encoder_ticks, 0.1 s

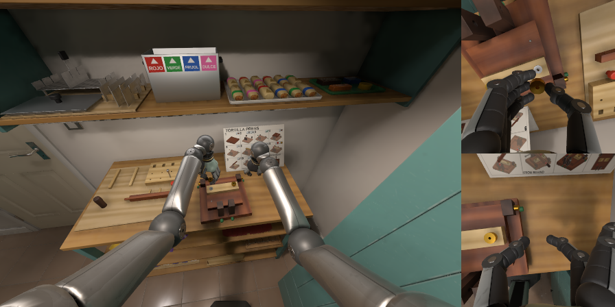R joints 34 -2 -14 74 -9 -91 103, 701 -131 173, 30 -4 -95, 14 -99 8, 27, tips 0 -23 145, 23 101 130, 0 22 147, -23 101 131. L joints 42 -9 0 60 -29 -104 -69, 668 110 170, -1 0 -100, 23 97 0, 22, tips 0 20 145, 23 -13 146, 0 -20 148, -23 -13 146. Torso joints 936. Base. Head 0 41. Camera 142 1 811, 75 0 -66, 0 -100 0
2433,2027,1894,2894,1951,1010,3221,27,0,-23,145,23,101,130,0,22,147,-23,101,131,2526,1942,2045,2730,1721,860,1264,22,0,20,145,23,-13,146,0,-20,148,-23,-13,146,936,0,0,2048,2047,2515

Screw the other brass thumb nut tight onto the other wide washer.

2432,2027,1895,2896,1951,1010,3220,27,0,-24,145,23,103,129,0,22,147,-23,103,128,2523,1946,2037,2718,1722,876,1267,7,0,15,143,23,-13,146,0,-10,145,-23,-13,146,936,0,0,2048,2047,2515
